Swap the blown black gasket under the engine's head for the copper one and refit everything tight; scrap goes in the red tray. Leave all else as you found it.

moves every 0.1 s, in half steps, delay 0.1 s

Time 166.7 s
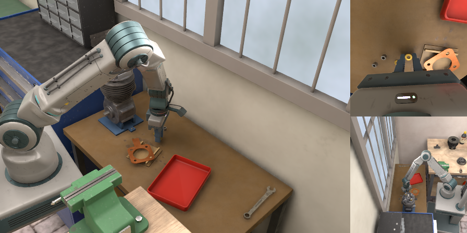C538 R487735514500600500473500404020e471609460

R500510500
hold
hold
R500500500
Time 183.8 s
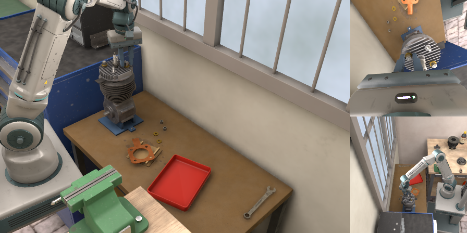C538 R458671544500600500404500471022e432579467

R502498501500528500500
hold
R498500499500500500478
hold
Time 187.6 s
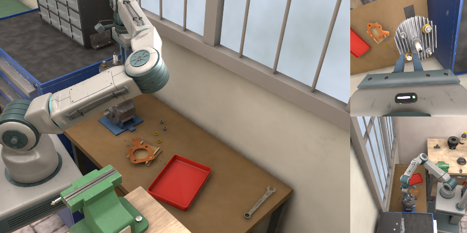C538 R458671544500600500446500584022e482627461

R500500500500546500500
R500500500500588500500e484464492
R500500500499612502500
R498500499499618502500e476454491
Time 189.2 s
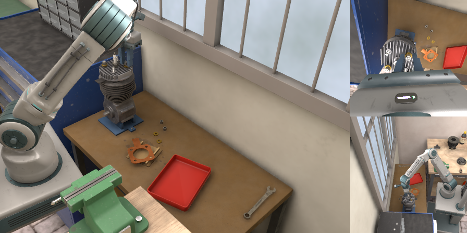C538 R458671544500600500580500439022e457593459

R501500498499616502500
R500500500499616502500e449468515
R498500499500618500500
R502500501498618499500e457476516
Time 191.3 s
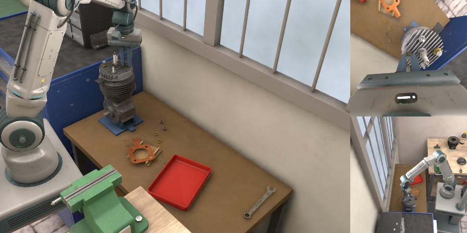C538 R458671545500600500401500511012e429577468

R501498498500384500500e528510487
R501498498500382500500
R501498498503382499500e534512483
R501498498503382499500
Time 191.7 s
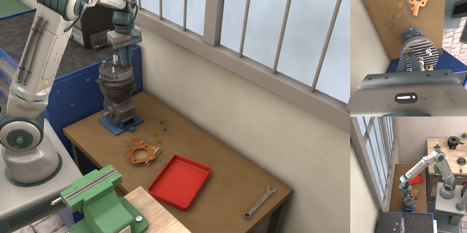C538 R458671545500600500418500442012e434579466

R501498498502382501500e541518482
R501498498502384501500
R501498498503384499500e548526482
R502498501503382499500
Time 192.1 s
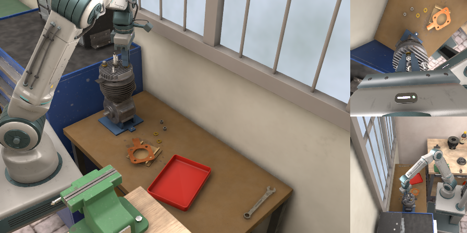C538 R458671544500600500497500400012e442582463

R502498501502382501500
R502498501503382499500e551534484
R502498501503382499500
R502498501502382501500e554544487
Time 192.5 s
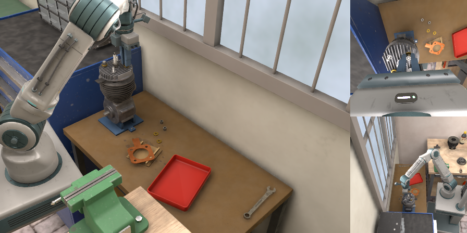C538 R458671544500600499572500431012e452589460

R500498500502384501500
R500498500504384501500e551548490
R500498500504382501500
R500496500504382501500e549554495
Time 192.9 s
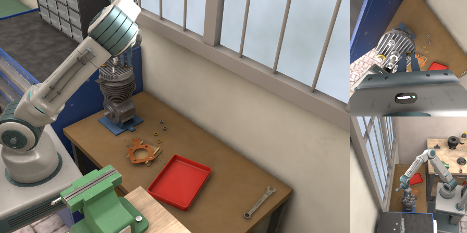C538 R458671544500600499600500506012e462597458

R500496500502382501500
R500496500502382501500e542554501
R498496499502382501500
R498496499502382501500e535554503
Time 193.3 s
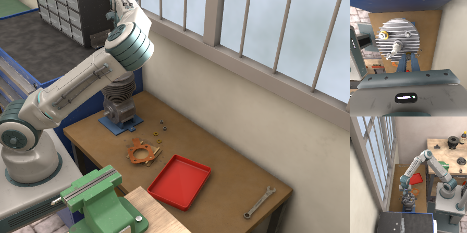C538 R458671544500600499563500578012e471608458

R498496499502382501500
R499496497502384501500e530552505
R499496497502384501500
R499496497502390501510e523546507
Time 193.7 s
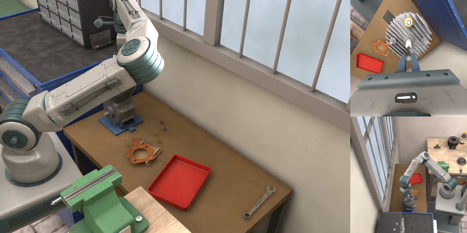C538 R458671545501600500486500599012e478618459

R499496497502428501500
R499496497501470503500
hold
R500502500500508500500
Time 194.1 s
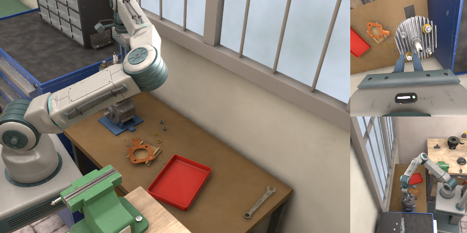C538 R458670544500600500446500584022e481625460

R498500499500546500500
R498500499500588500500e484466492
R498500499499612502500
R500500500497616501500e476454491
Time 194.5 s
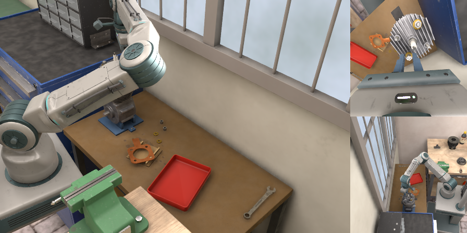C538 R458670544500600500473500596022e479621459

R500498500497616501500
R500500500498616499500e471452493
R500500500500616500500
R500500500500616500500e465452495
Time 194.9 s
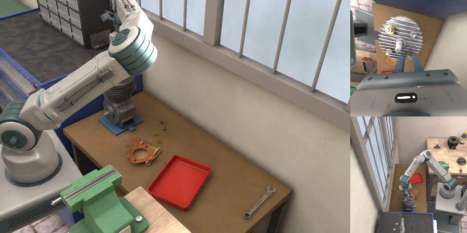C538 R458671544500600500561500580022e473611458

R500500500499616502500
R500500500499616502500e459452501
R500500500497618501500
R500498500497618501500e453452505
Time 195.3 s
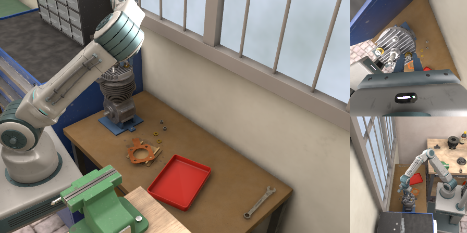C538 R458671544500600500599500510022e466601457

R499498502500616500500
R500500500500616500500e452458507
R500500500498616499500
R500500500497616501500e452466513
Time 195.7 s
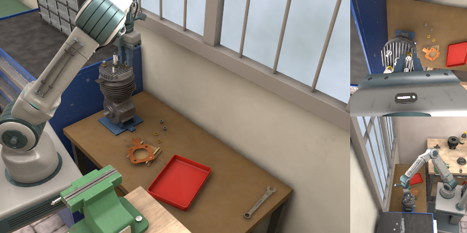C538 R458670544500600500575500434022e455591459

R500500500499616502500
R500500500500616500500e452470513
R500500500500616500500
R500500500500616500500e457478516
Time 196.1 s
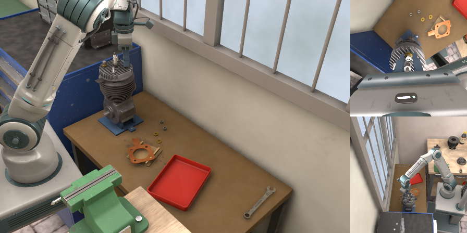C538 R458670544500600500503500400022e445584462

R500500500499616502500
R500500500499616502500
R499500502500616500500e464486516
R500500500498616499500
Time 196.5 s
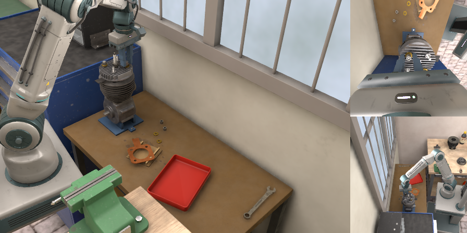C538 R458671544499600500436500423022e436580465

R501500498497616501500
R500498500499608502500
R500498500500570500500e488496504
R501500498500528500500
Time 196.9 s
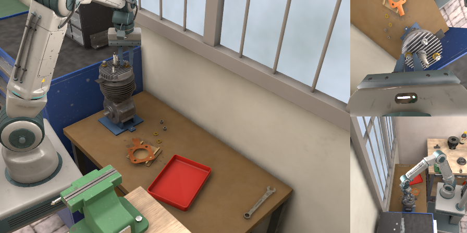C538 R458670544500600500400500492022e430578468

hold
R500500500500500500478
hold
R500500500
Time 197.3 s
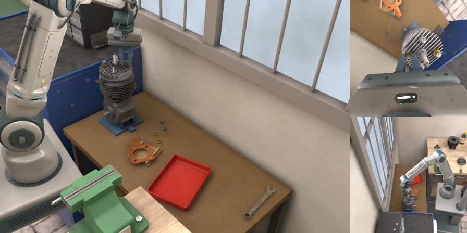C538 R458670544500600500400500505012e430578468

hold
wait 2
R500500500500454500500
R500500500500408500500
R500500500500384500500e528508487
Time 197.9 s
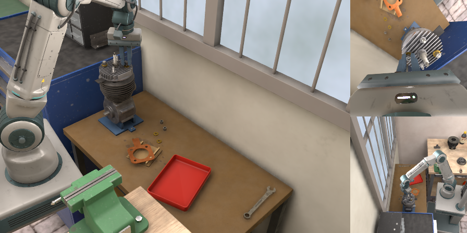C538 R458670544500600500400500495012e430578468

R500500500503384499500
R500500500503384499500e536514484
R500500500503384499500
R500500500502384501500
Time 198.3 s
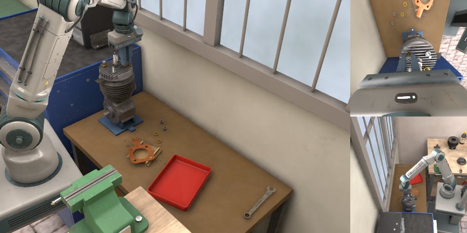C538 R458670544500600500435500424012e436580465

R500500500502384501500e543522483
R500498500503384499500
R500498500503384499500e552528482
R500498500502384501500
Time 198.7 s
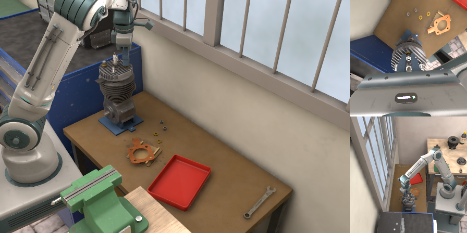C538 R458670544500600500512500401012e444584462

R500498500502384501500e553536484
R500498500503384499500
R500498500502384501500e553544486
R500498500502384501500
